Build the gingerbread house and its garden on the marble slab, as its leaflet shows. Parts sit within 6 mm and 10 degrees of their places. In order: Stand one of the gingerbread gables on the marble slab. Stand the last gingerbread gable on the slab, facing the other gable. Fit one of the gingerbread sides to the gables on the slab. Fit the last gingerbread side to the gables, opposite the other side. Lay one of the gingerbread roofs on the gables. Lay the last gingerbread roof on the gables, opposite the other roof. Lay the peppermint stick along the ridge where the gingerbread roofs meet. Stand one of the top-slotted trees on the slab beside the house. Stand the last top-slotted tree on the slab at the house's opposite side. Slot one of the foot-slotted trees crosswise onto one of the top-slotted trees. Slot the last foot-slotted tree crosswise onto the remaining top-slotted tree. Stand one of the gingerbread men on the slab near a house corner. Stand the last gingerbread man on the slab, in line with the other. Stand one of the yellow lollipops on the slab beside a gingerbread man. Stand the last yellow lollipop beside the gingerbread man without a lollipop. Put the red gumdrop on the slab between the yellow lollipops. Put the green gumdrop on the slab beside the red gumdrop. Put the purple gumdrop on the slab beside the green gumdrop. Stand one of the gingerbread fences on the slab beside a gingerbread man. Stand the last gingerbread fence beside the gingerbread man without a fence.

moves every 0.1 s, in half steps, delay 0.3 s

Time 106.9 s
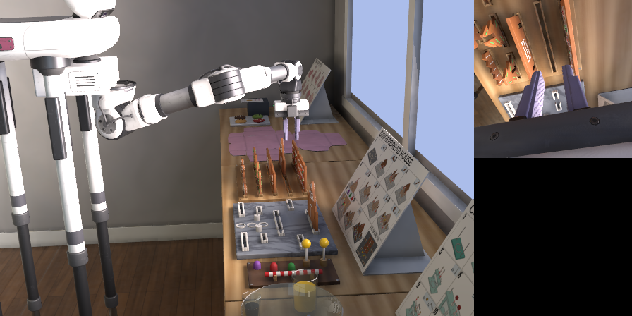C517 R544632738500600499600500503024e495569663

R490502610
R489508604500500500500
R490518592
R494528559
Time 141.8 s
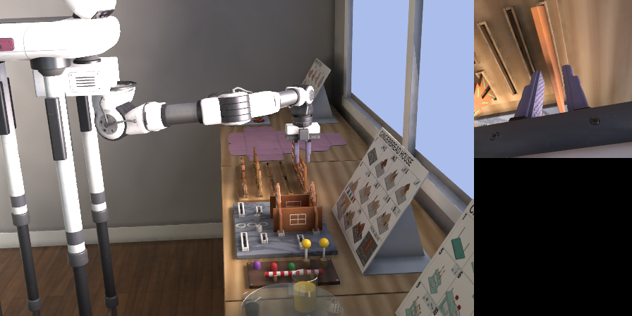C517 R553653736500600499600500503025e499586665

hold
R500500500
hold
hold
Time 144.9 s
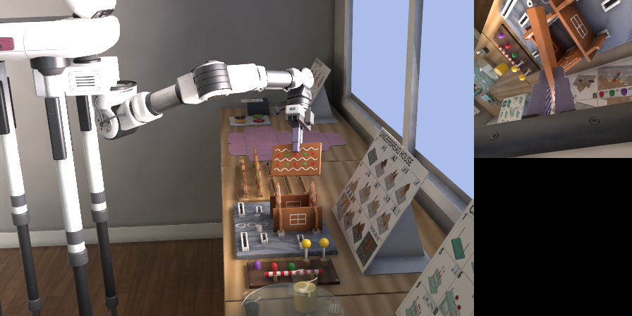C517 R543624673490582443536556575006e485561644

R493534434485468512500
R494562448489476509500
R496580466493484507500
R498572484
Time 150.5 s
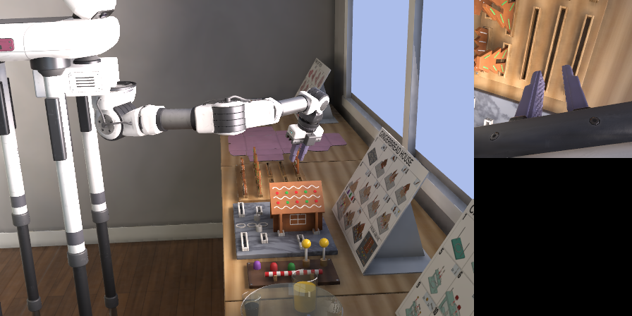C517 R547648731475592531589509544024e495590651

R515512563522532500500
R513518567522530500500
R513524569520526498500
R508528555512518499500
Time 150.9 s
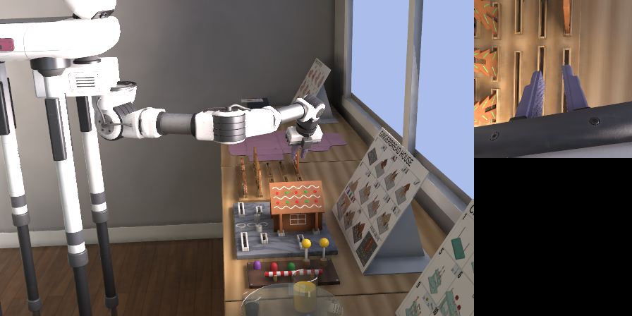C517 R550650744486585550597503523024e495596650

R504528538506508499500
R502518518
R501506506
hold
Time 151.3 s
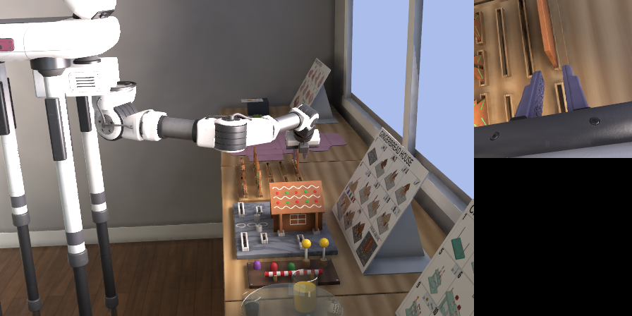C517 R553655758497578562600501504024e495602653

hold
hold
R497512510
R496524523502500500500
R497528526
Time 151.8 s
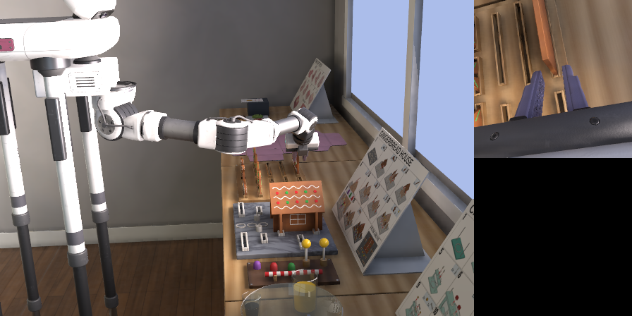C517 R553657760497577563600500504024e496603654

R498526520
R499516512
hold
hold
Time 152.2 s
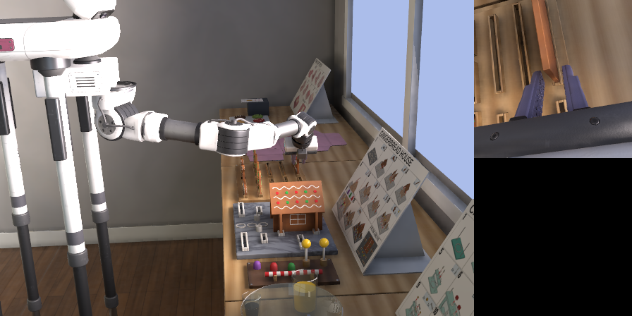C517 R552662765497577564600500504024e496606657

R500500498500500500476
R500500500
hold
hold
hold
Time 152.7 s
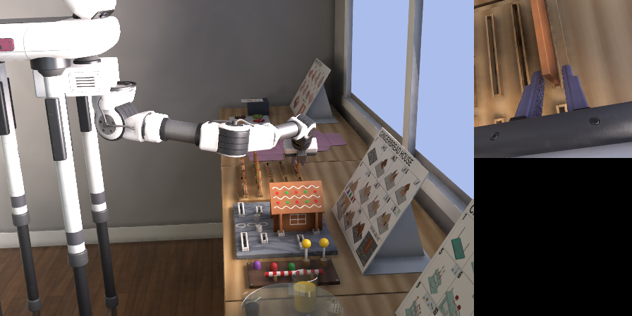C517 R552663766497577564600500504024e497607658

hold
hold
hold
R500482500
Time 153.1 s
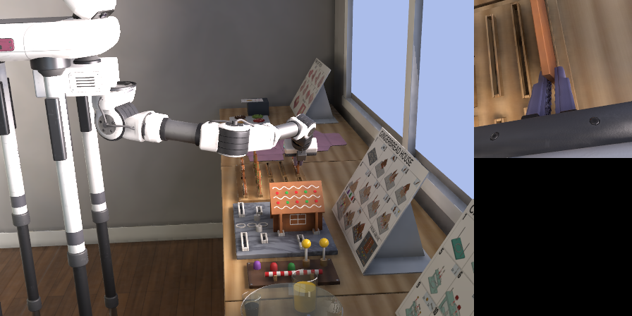C517 R552663766497577564600500504006e497607658

R498460496500502502500
R491446477504510504500
R483448456509520507500
R479460438511526511500
R477476432512530515500
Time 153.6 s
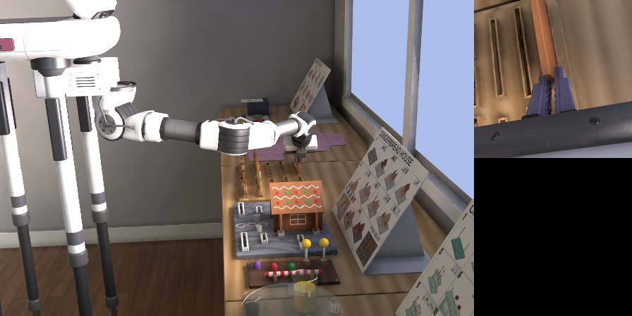C517 R552659765497577564600501503006e497605658

R476486430514530515500
R476488430514530515500
R479488432514532515500
R479488434513532513500
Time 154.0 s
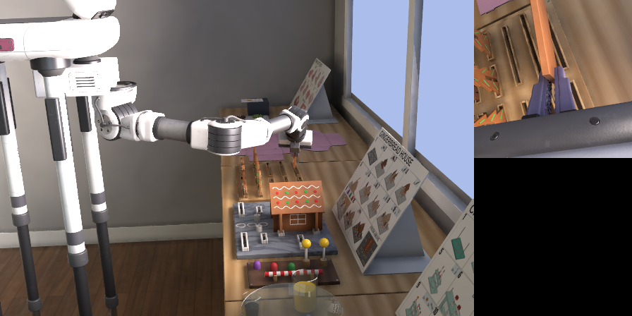C517 R548651753505572569598508485006e490601641

R479488434511530513500
R479488434512530515500
R479488434514530515500
R479488436513532513500
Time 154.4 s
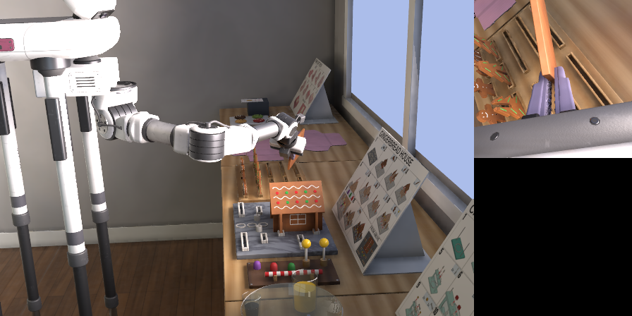C517 R543648739515566574591520463006e479599624

R481488436513532513500e437472452
R481488434513530513500
R479488434511530513500
R479490434511532513500
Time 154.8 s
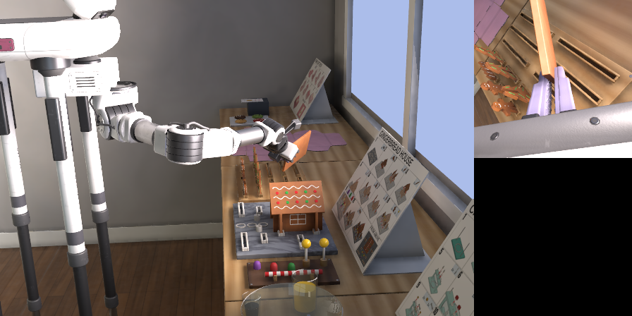C517 R539645725526561575577533446006e466596612

R479488434513532513500
R479488434514530515500
R481488432514530515500
R481488432511532513500
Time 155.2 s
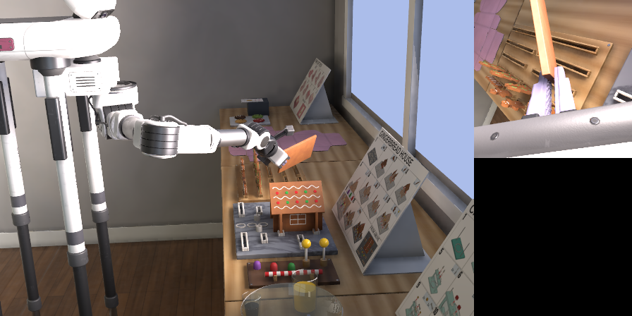C517 R534642710538557572558546433006e451588603

R478490430511532513500
R476490428513530513500
R476490424513530513500
R478496422511530513500
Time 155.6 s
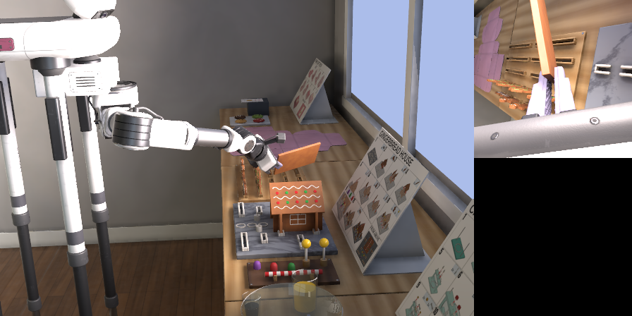C517 R530640696549555567536558427006e436580598

R481514420509528511500
R484532423509522507500
R490538443506512503500
R496532466502504502500
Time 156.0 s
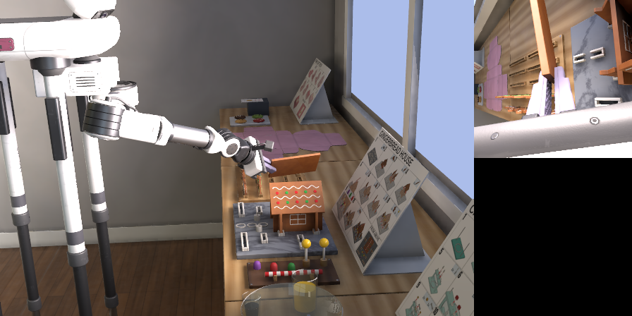C517 R525638679559555560513567427006e420574596

R500520484
hold
hold
hold
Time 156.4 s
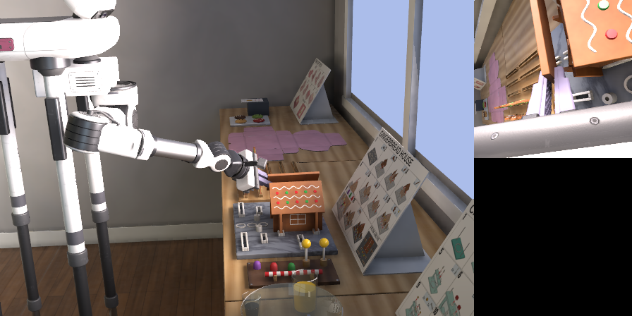C517 R523645667563554556502570429006e410582594

hold
hold
R500506500
R502512500
R502512498
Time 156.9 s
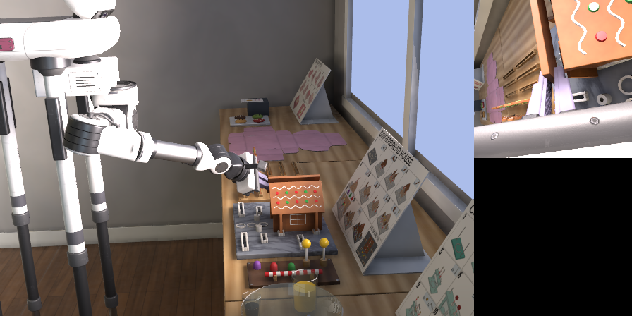C517 R523646666563555556502570429006e410583594

R502508496
R500508496
R500506498
hold
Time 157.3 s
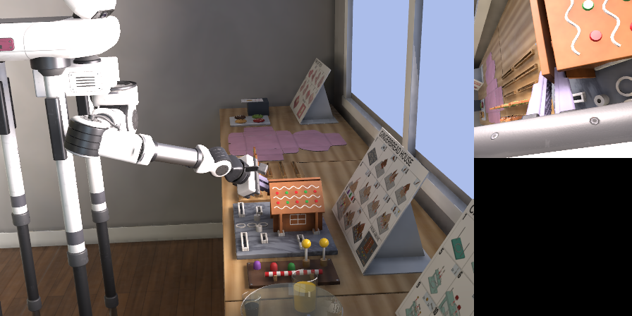C517 R523648666562555556502570429006e411584594

hold
R500502500500500500514
hold
hold
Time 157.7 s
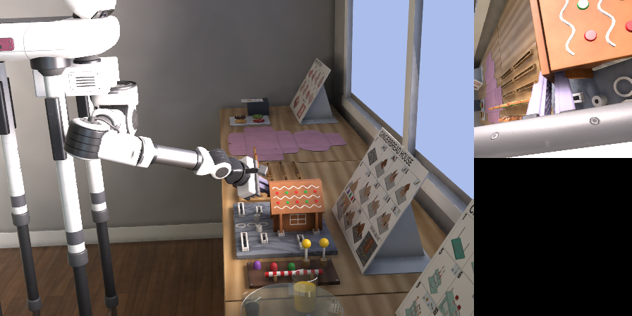C517 R523649666562554556502570429006e411585594

hold
R498498498
R487488487
R473476475
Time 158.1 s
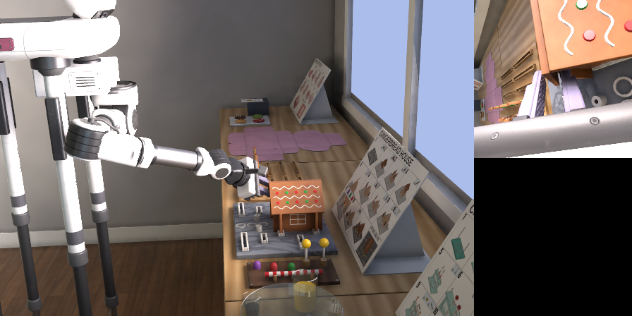C517 R523649666562554556502570429020e410586594

R457464458498500502500
R452460443494498505500
R473482420487494511500
R504510405478492518500
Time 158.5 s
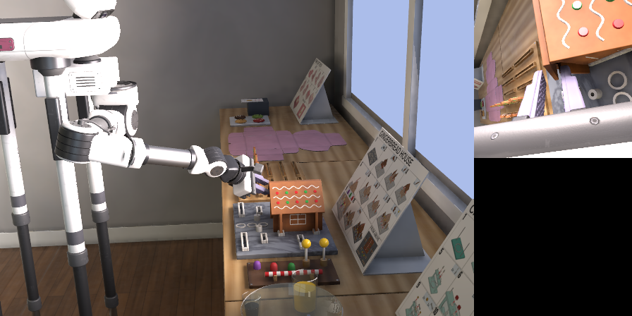C517 R519646662562555556502570429020e405587594

R522526401474490523500
R526528401472490523500
R526528401472490523500
R526528403470490523500
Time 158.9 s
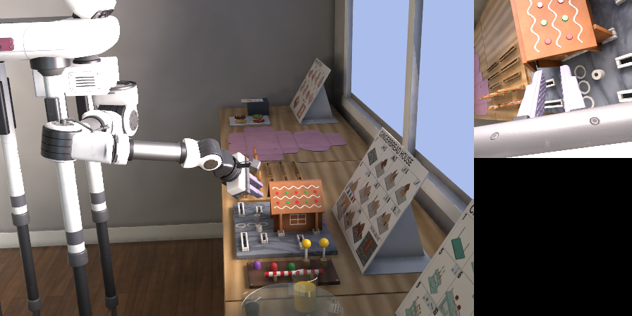C517 R515644644554567551499561421020e395587595

R526530403470490523500
R524528403470490523500
R524528401470492523500
R526526401470492523500
